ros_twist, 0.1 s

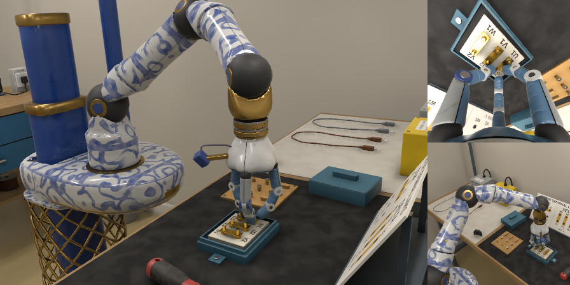R 567 -127 47, 1 0 -100, -24 97 -1, 15, tips 0 -16 147, 14 8 146, -13 8 146. Base. Camera 900 -715 402, -55 78 -31, 83 56 -5

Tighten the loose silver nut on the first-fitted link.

twist: {linear: {x: 0.000, y: 0.000, z: 0.000}, angular: {x: 0.00, y: 0.00, z: 0.00}}
gripper: {position: 0.016}
thumb: {thumb_x: 0.000, thumb_y: 0.000, thumb_z: 0.000}
index: {index_x: 0.000, index_y: 0.000, index_z: 0.000}
middle: {middle_x: 0.000, middle_y: 0.000, middle_z: 0.000}
cmd_vel: {linear: {x: 0.000, y: 0.000}, angular: {z: 0.00}}
